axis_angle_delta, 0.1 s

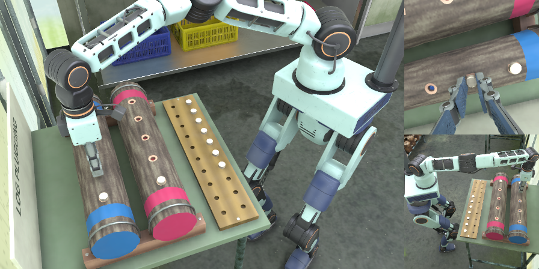R 657 -202 165, 1 0 -100, 40 92 0, 18. Base. Camera 893 420 887, -49 -51 -71, -72 69 0

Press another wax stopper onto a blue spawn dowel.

position: 0.0 0.0 -0.9; rotation: 0.90 -0.24 -0.36 0.1; gripper: 0.0
base: 0.0 0.0 0.0
